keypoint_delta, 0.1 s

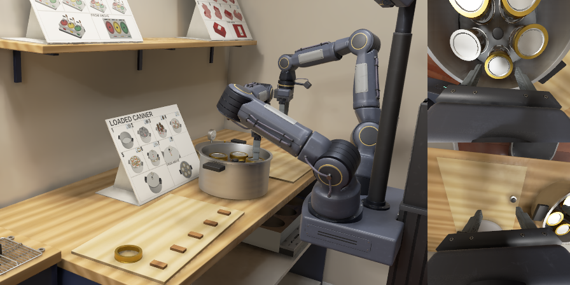R 312 381 1938, 0 100 0, -33 0 -94, 76. L 186 473 1693, 0 100 0, 6 0 100, 75. Base. Camera 613, 2 25 97, 100 -7 0

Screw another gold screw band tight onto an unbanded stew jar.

R500500500 L500501499489499479511499523 B500500500
